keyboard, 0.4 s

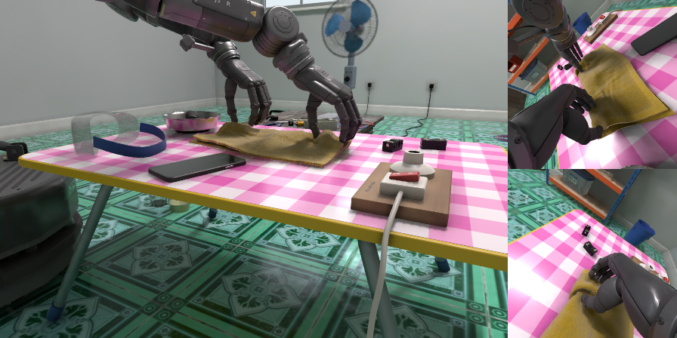R 154 131 691, 7 99 16, 92 0 -40, 40, tips 15 19 124, 21 74 125, 4 74 125, -12 75 122, -28 77 109. L -24 119 822, 1 100 0, -79 0 61, 40, tips 15 -19 124, 21 -74 125, 4 -74 125, -13 -75 122, -27 -77 109. Camera 492, 0 28 96, 100 1 0

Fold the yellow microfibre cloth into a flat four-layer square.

L> r55
